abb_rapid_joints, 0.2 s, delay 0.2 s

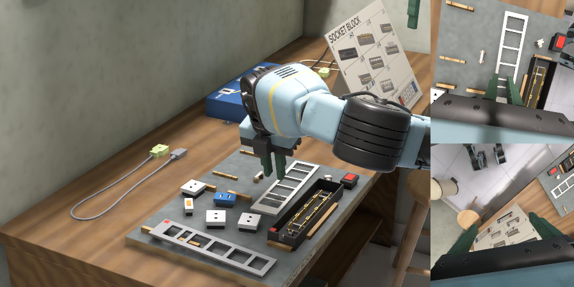R joints 163 -4 -73 65 -61 115 -99, 428 61 324, 0 0 -100, 0 100 0, 110. L joints 61 112 -26 110 123 -73 125, 408 490 75, 14 -25 -96, -88 -47 0, 18. Torso joints 232. Base. Camera -617 1253 733, 77 -47 -42, -52 -85 0
T_ROB_R: MoveAbsJ [163.1,-3.5,-73.2,65.1,-60.8,115.2,-99.3], vmax, fine, tool0;
T_ROB_R: g_MoveTo 110.0;
T_ROB_L: MoveAbsJ [61.3,112.3,-25.9,110.2,122.6,-72.9,124.5], vmax, fine, tool0;
T_ROB_L: g_MoveTo 18.1;
Set_torso [232.2];
Set_base [0.0,0.0,0.0];

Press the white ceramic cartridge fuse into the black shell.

T_ROB_R: MoveAbsJ [163.0,-3.5,-73.2,65.1,-60.8,115.2,-99.3], vmax, fine, tool0;
T_ROB_L: MoveAbsJ [47.5,99.1,-5.4,101.1,118.0,-78.3,126.3], vmax, fine, tool0;
Set_base [-0.1,0.0,0.0];
